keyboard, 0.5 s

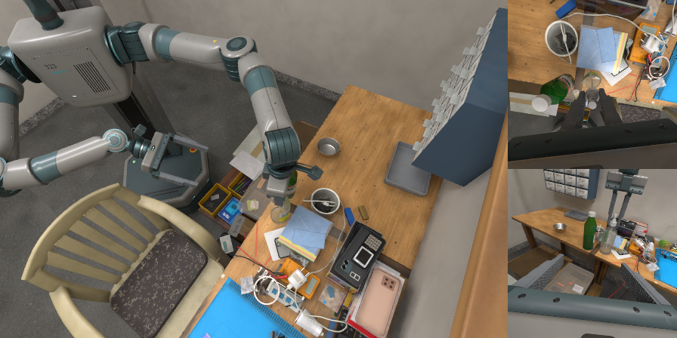R -233 707 442, 90 42 -14, -15 0 -99, 128. L 28 709 324, 0 100 0, -25 0 -97, 31. Camera 884, -6 86 51, 100 7 0

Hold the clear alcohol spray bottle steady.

R> d57 f18 s3 L> s1 e58 x30
